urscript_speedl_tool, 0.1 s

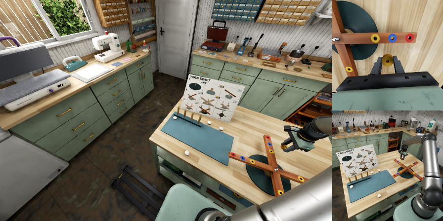R 698 618 286, 1 100 0, 32 -1 95, 31. Base. Camera 727, 0 73 68, 100 0 0

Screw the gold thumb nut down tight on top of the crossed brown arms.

speedl(in_tool([0.061, -0.107, -0.033, -0.01, -0.02, -0.68]), a=5)
rq_move(206)
set_base([0.000, 0.000, 0.00])
